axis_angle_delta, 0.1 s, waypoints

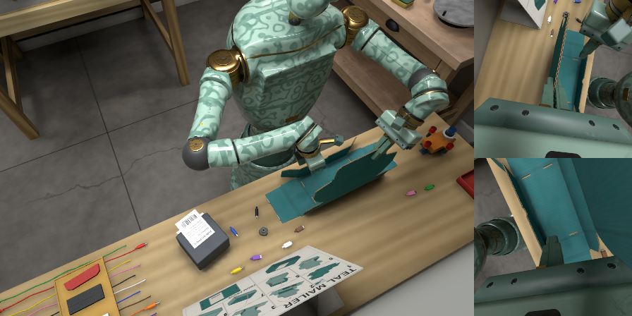R 423 -93 112, 9 29 -95, 99 -16 4, 0. L 510 33 222, 5 -51 -86, -100 -2 -5, 2. Base. Camera 814 -539 1027, -49 22 -84, 44 90 -2

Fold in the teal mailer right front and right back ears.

right position: 0.2 -0.2 0.0; rotation: -0.55 0.64 -0.53 0.5
left position: 0.1 0.0 -0.6; rotation: -0.05 0.97 -0.22 1.0; gripper: 0.0
base: 0.0 0.1 0.0
